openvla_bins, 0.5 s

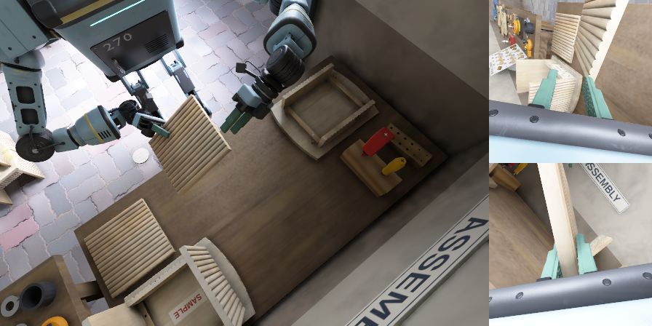R -253 -95 829, 79 45 -41, -44 -3 -90, 18. L -38 -94 666, -65 64 41, 51 -3 86, 38. Base. Camera 880, -6 -33 -94

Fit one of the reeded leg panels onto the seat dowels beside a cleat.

110 140 117 138 145 122 0 108 145 136 126 132 133 88 128 128 128
